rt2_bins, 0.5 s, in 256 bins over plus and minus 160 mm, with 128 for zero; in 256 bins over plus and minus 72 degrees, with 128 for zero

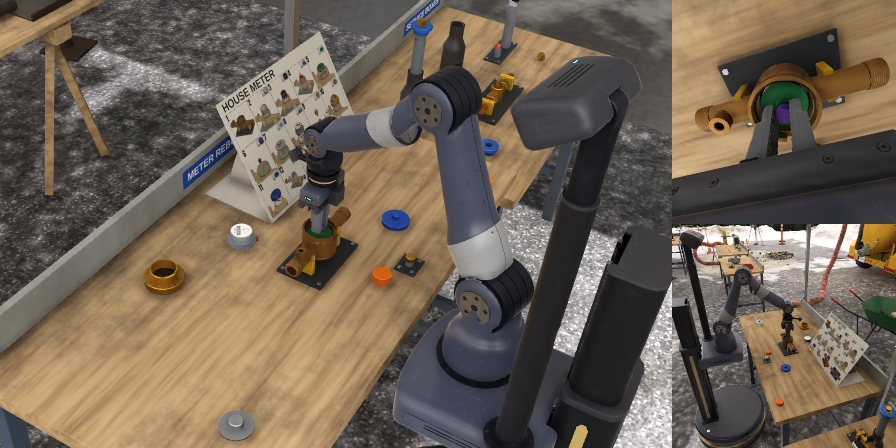R 481 -104 100, 1 0 -100, 1 -100 0, 15. Base. Camera -198 1167 1314, 34 -68 -64, -87 -49 6

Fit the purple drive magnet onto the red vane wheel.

0 128 128 127 128 128 128 190 128 128 128
